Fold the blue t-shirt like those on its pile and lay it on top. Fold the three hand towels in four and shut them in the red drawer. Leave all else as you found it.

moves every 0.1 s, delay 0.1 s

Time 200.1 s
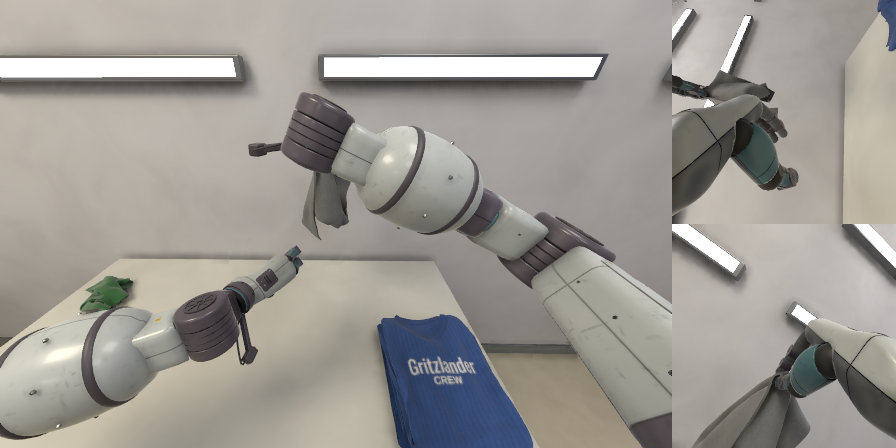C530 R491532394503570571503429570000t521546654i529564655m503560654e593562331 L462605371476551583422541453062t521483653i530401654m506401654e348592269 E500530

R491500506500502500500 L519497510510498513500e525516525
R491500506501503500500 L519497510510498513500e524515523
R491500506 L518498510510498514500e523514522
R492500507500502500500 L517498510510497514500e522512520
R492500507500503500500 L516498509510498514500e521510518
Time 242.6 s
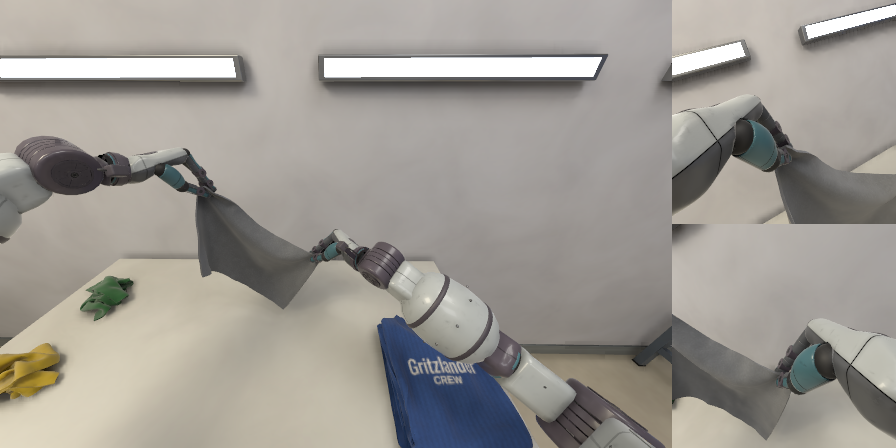C530 R486609392426563523511479597000t521549654i531563655m504560654e611625292 L412558395539582543486551415000t519451653i530436655m504438655e333553252 E500530

R511484500502501484500 L491524499495498497500
R509484500502501484500 L491524499495498497500
R508484500501502485500 L492524498495498497500
R507483500501502485500 L493525498495498497500
R506482500502501485500 L494525499496498497500
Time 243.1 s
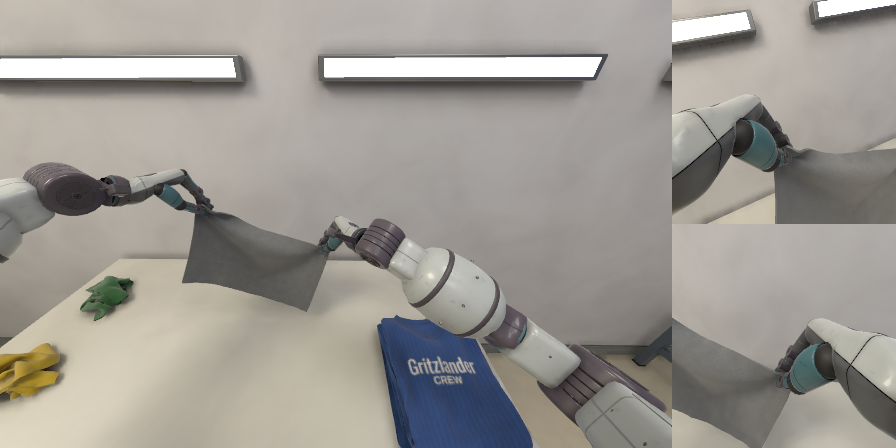C530 R492601392447580528508472596000t521549654i531563655m504560654e613612301 L407571394542583537492544411000t519451653i530436655m504438655e332554249 E500530

R505482500502501485500 L495526499496498497500
R504482501502502485500 L496527498495498497500
R503482501502502485500e492473521 L497526498495498497500
R502486501501501488500 L497522499496499497500
R502489500500501491500 L498516499497499498500e500499500
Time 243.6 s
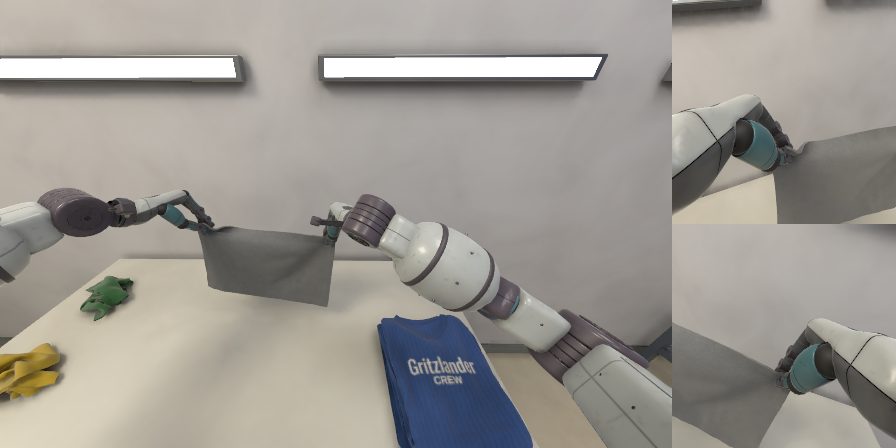C530 R496592392472590533503467594000t521549654i531563655m503560654e610600311 L405585393546583532498536407000t519451653i530436655m504438655e332556247 E500530

R501494500500501495500
R501497500 L500501500
hold
hold
hold
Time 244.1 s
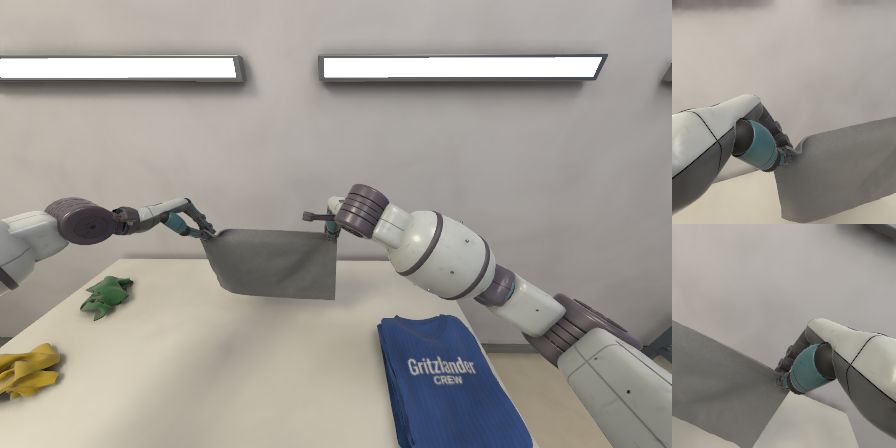C530 R497589392479592534502466594000t521549654i531563655m503560654e608596315 L405589393547583530499534406000t519451653i530436655m504438655e332556248 E500530

E503504
E514518
E528535
E534543
E526533
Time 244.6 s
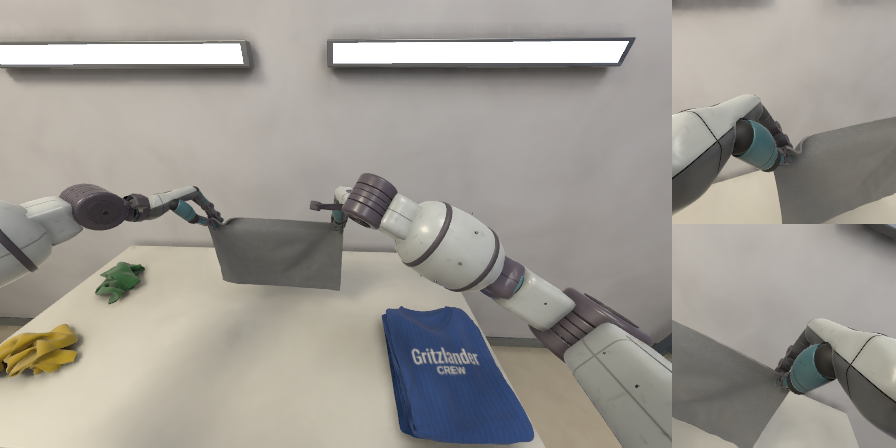C534 R505588393481592535506466594000t521549654i531563655m503560654e612594310 L412588397548583528495534406000t519451653i530436655m504438655e333555256 E503533

hold
hold
hold
hold
hold
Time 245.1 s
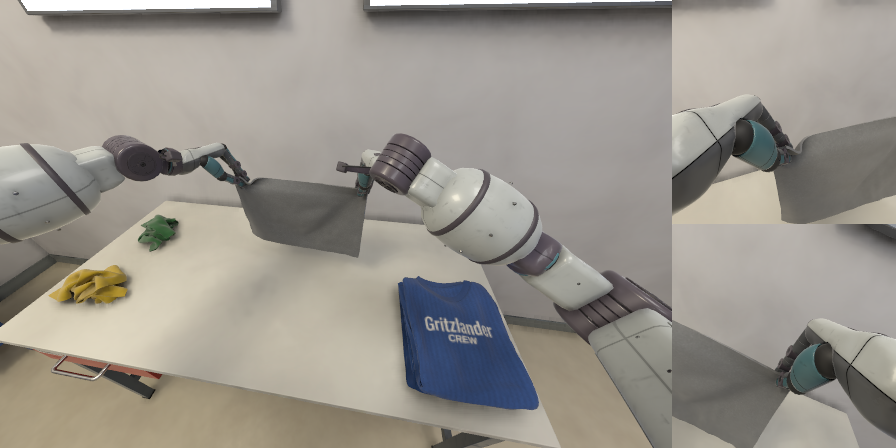C540 R519586393484592536515466593000t521549654i531563655m503560654e619592300 L428586406551583523486534407000t519451653i530436655m504438655e336553272 E508540

hold
hold
hold
hold
hold
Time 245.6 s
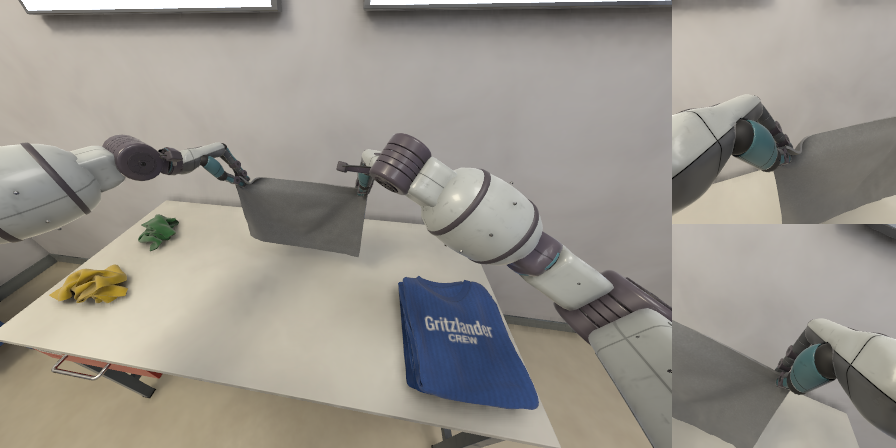C540 R519586393484592536515466593000t521549654i531563655m503560654e619592300 L428586406551583523486534407000t519451653i530436655m504438655e336553272 E508540

hold
R500504500 L500506500
R500509500 L500513500
R500515500501499499500 L500522499501500500500
R500518500 L501526499501500501500
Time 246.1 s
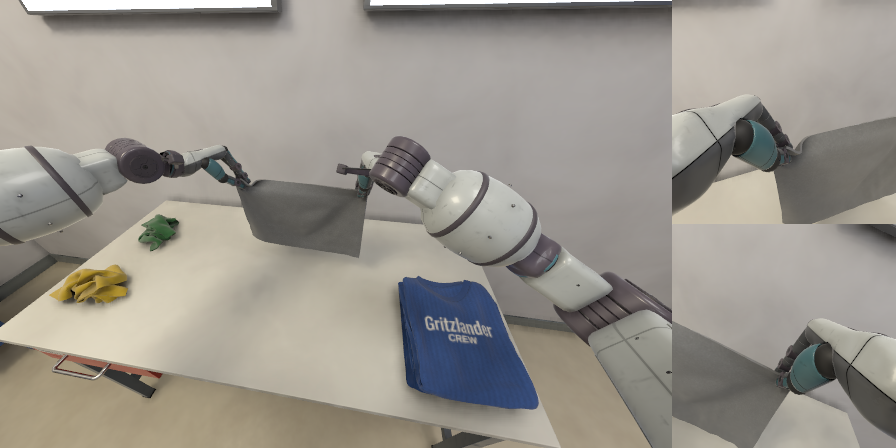C540 R519588393484592536515466593000t521549654i531563655m503560654e619593300 L428588406550583523486534407000t519451653i530436655m504438655e336553272 E508540

R500519500501500500500 L501527499501500501500
R500519500 L500525499501499501500
R500519500501500500500e503507493 L500524499501499501500
R500519499 L501524498501500501500
R501517499501500500500 L500523498501500501500
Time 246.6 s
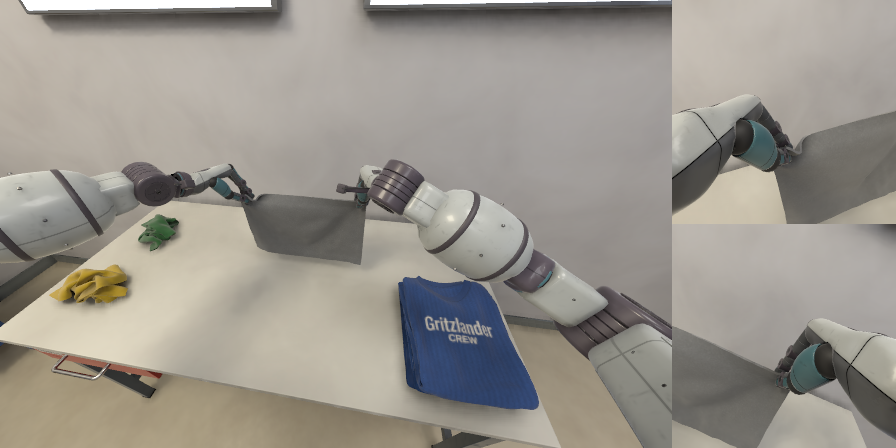C540 R519598393484591538514464592000t521549654i531563655m503560654e620598296 L428602405549584525486536408000t519451653i530436655m504438655e336556272 E508540

R500517500 L500522498501499501500
R500517499501500499500 L500520498502499501500
R499517498502500499500 L499519496
R499517491503500500500 L498518490502500501500
R498517483503500500500e506510487 L497516484503500500500
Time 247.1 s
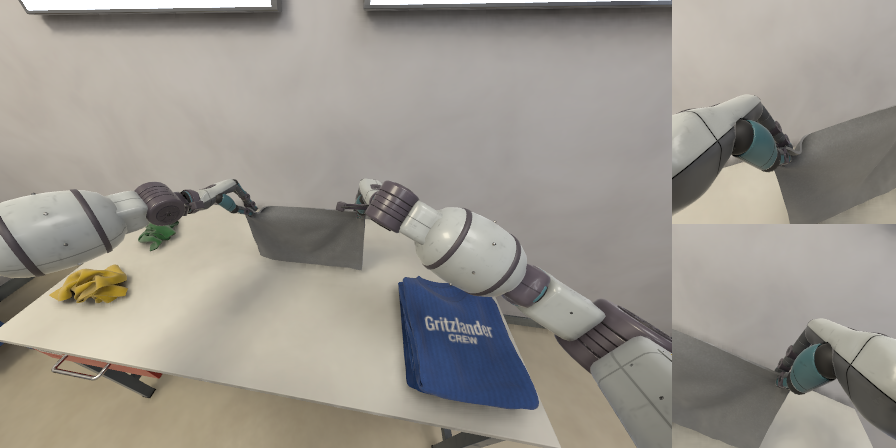C540 R519607392485591540514462592000t521549654i531563655m503560654e620603292 L428614404547584527486538408000t519451653i530436655m504438655e336559271 E508540

R497515479504500499500 L497515479504500500500
R497514478503500499500 L497514477503500499500
R497515478502500499500 L497515477502500499500
R497514479502500500500 L497514479502500500500e495498485
R497514480502500500500 L497514480502500500500e496496487
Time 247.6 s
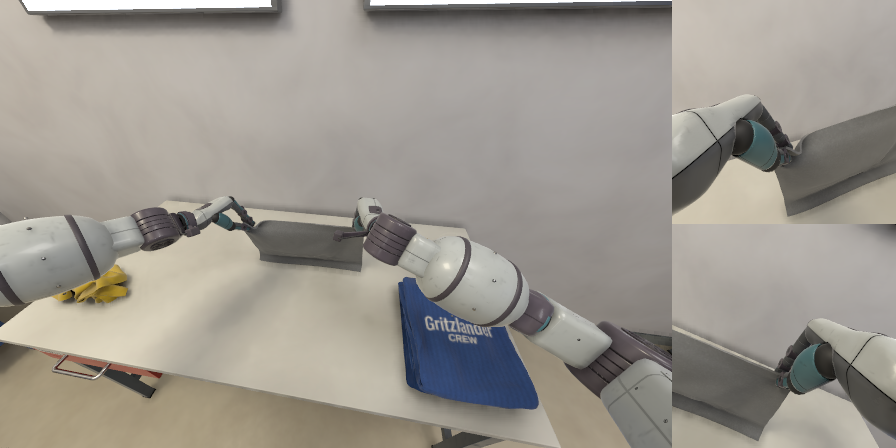C540 R518615382486588545513457589000t521549654i531563655m503560654e623610284 L427622394548582532487543411000t519451653i530436655m504438655e333560263 E508540

R497514481 L497513481e496497487
R497513481501500499500 L497514480e496498487
R497516481 L497517480e496498488
R497516481 L497516481e497497490
R497516482 L497516481e498498491
